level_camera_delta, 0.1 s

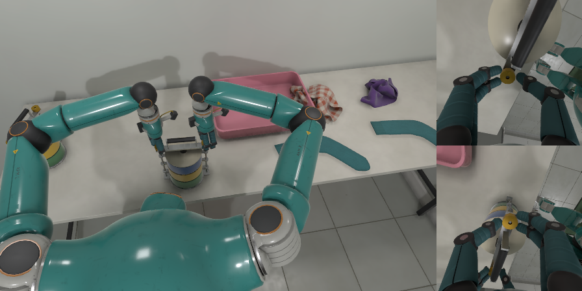R -42 782 592, 1 100 0, 43 -1 -90, 23, tips 0 -20 145, 12 20 146, -12 19 146. L -196 780 570, 1 100 1, 43 1 -90, 24, tips 0 20 145, 12 -20 146, -12 -21 146. Base. Camera 987, 0 81 59, 100 0 0

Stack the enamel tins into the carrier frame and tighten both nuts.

R499500499499448501497t500502500i500499500m500499500 L501500501499448499496t500498500i500502500m500501500 B500500500
